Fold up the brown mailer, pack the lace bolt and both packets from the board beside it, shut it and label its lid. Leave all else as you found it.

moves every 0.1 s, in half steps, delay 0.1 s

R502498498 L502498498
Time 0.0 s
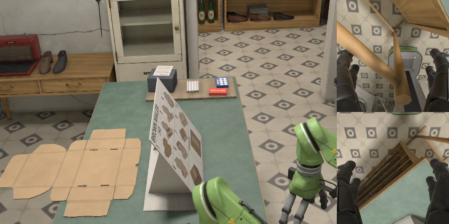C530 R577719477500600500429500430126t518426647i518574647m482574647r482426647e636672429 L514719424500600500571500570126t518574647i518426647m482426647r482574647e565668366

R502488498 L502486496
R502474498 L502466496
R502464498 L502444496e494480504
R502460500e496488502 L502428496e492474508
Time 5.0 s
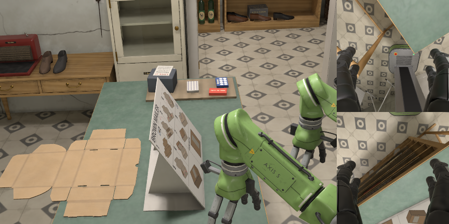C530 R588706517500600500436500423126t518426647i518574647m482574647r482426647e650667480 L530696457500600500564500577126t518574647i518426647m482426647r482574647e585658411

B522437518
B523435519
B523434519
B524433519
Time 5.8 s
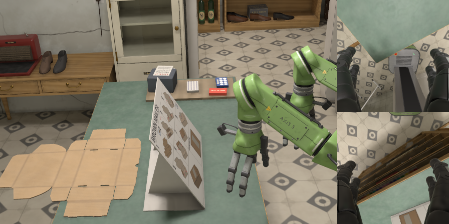C530 R595706567500600500446500416126t518426647i518574647m482574647r482426647e660667537 L544696501500600500555500584126t518574647i518426647m482426647r482574647e605658461

B523434519
B522436518
B522438518
B521441517
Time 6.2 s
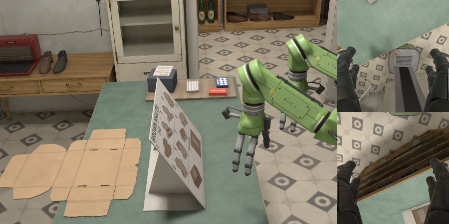C530 R596706592500600500450500413126t518426647i518574647m482574647r482426647e663667565 L550696523500600500550500587126t518574647i518426647m482426647r482574647e612658486

B520444517
B518447516
B517451514
B516454513
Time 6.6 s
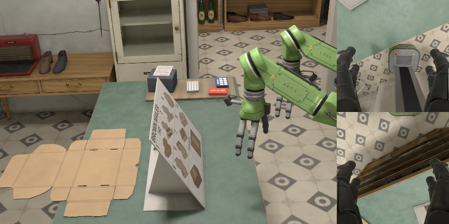C530 R596707613500600500455500411126t518426647i518574647m482574647r482426647e665667589 L553696542500600500545500589126t518574647i518426647m482426647r482574647e617658507

B514458512
B512462511
B511467509
B510473508
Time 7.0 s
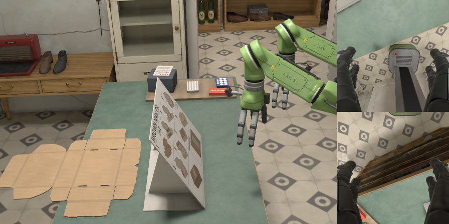C530 R595706629500600500458500409126t518426647i518574647m482574647r482426647e665667606 L555696556500600500542500591126t518574647i518426647m482426647r482574647e620658523

B508478507
B506482505
B504487504
B502493502
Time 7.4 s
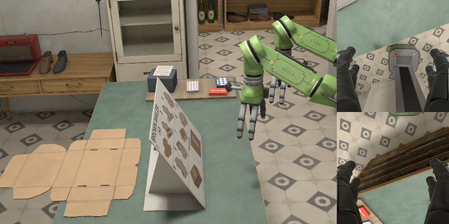C530 R595706637500600500460500408126t518426647i518574647m482574647r482426647e665667614 L556696563500600500540500591126t518574647i518426647m482426647r482574647e621658530

B501497501
B501496501
B503492503
B505486504
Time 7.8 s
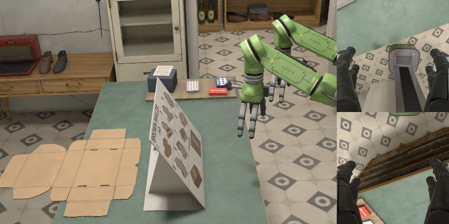C530 R595706638500600500460500408126t518426647i518574647m482574647r482426647e665667616 L556696564500600500540500592126t518574647i518426647m482426647r482574647e622658532

B507480506
B508475507
B510470509
B511465510
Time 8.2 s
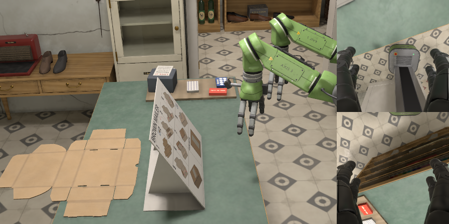C530 R593706646500600500462500408126t518426647i518574647m482574647r482426647e664667627 L556697572500600500538500592126t518574647i518426647m482426647r482574647e623658542

B513461511
B514457513
B516453514
B517449515
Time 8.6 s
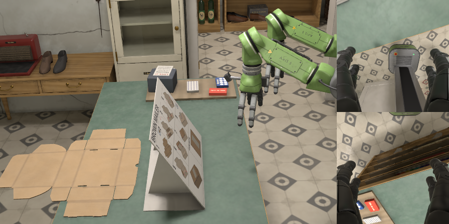C530 R592706661500600500465500406126t518426647i518574647m482574647r482426647e663667646 L558696585500600500535500594126t518574647i518426647m482426647r482574647e625658559

B518446516
B519443517
B521440518
B522438518
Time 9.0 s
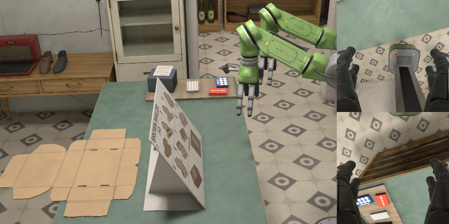C530 R589706682500600500470500405126t518426647i518574647m482574647r482426647e660667670 L558696604500600500530500595126t518574647i518426647m482426647r482574647e627658582

B522436519
B522435520
B522433520
B523432520
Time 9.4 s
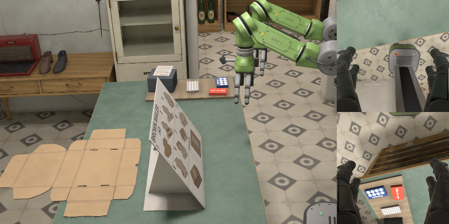C530 R583706705500600500476500403126t518426647i518574647m482574647r482426647e655667698 L557696626500600500524500597126t518574647i518426647m482426647r482574647e628658608

B523432520
B523433520
B523433520
B523434519
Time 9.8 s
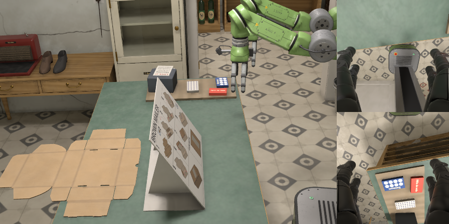C530 R577706730500600500482500402126t518426647i518574647m482574647r482426647e649667727 L556696650500600500518500598126t518574647i518426647m482426647r482574647e627658635

B522435519
B521438519
B521440518
B520442517
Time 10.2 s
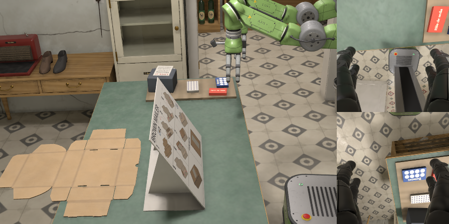C530 R568706753500600500488500401126t518426647i518574647m482574647r482426647e641667754 L552696671500600500513500599126t518574647i518426647m482426647r482574647e624658661

B518445516
B517449515
B516452514
B515456513
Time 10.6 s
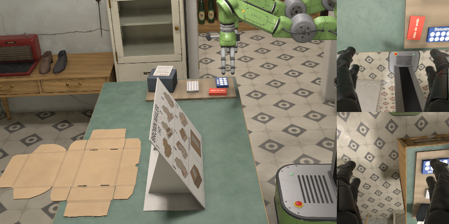C530 R561706772500600500492500400126t518426647i518574647m482574647r482426647e634667776 L548696690500600500508500600126t518574647i518426647m482426647r482574647e621658682

B513460512
B512465511
B510470509
B508475507
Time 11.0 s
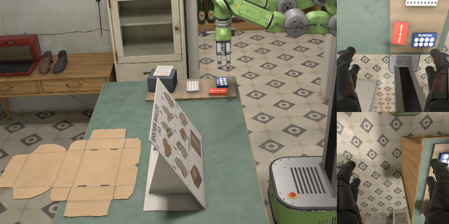C530 R555706785500600500496500400126t518426647i518574647m482574647r482426647e628667790 L545696702500600500504500600126t518574647i518426647m482426647r482574647e618658696

B507479506
B505484505
B503490503
B502495501
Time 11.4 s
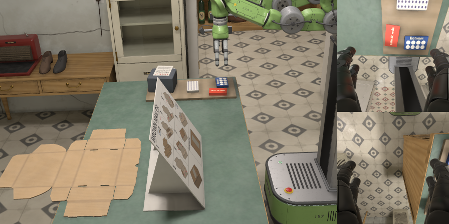C530 R552706791500600500498500400126t518426647i518574647m482574647r482426647e625667797 L544696709500600500503500600126t518574647i518426647m482426647r482574647e617658703

B501497503
B500495508
B500491514
B500485521
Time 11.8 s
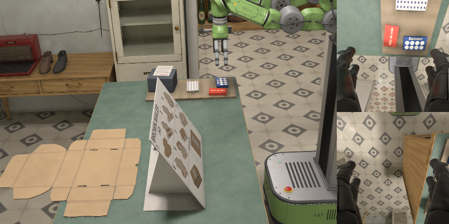C530 R551706791500600500499500400126t518426647i518574647m482574647r482426647e624667798 L544697708500600500501500600126t518574647i518426647m482426647r482574647e618658704

B500480528
B501475534
B501471540
B501468547
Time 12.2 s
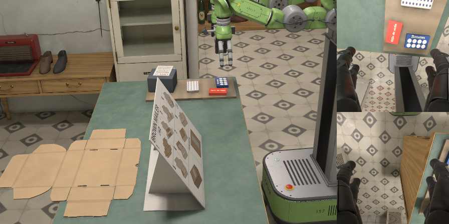C530 R547706790500600500508500400126t518426647i518574647m482574647r482426647e619667804 L548696706500600500492500600126t518574647i518426647m482426647r482574647e622658709

B502464552
B502460557
B502457562
B503453567
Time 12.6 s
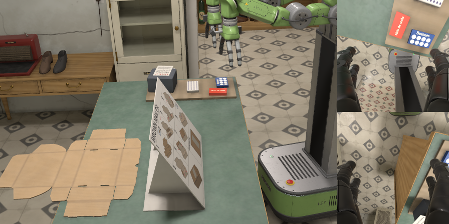C530 R542706785500600500524500403126t518426647i518574647m482574647r482426647e609667811 L556697703500600500476500597126t518574647i518426647m482426647r482574647e629658719

B504450572
B504448574
B504446577
B504444580
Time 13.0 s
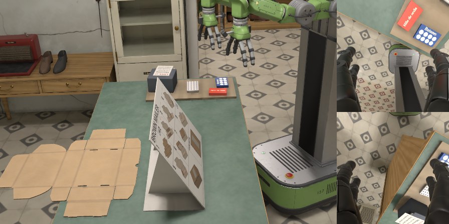C530 R535706779500600500545500411126t518426647i518574647m482574647r482426647e594667819 L567696702500600500455500589126t518574647i518426647m482426647r482574647e634658733

B504443582
B504442583
B504442584
B505442584
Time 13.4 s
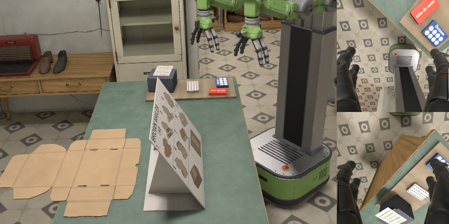C530 R529706769500600500566500425126t518426647i518574647m482574647r482426647e577667823 L579696703500600500434500575126t518574647i518426647m482426647r482574647e637658750

B505441584
B504442583
B504443582
B504445579
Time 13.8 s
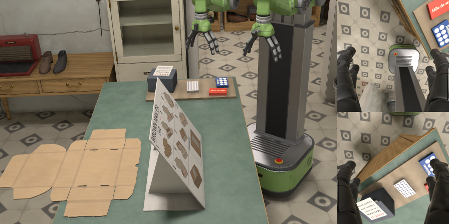C530 R526706759500600500583500444126t518426647i518574647m482574647r482426647e559667823 L591696707500600500417500556126t518574647i518426647m482426647r482574647e635658767

B504446577
B504448574
B503451571
B503454566
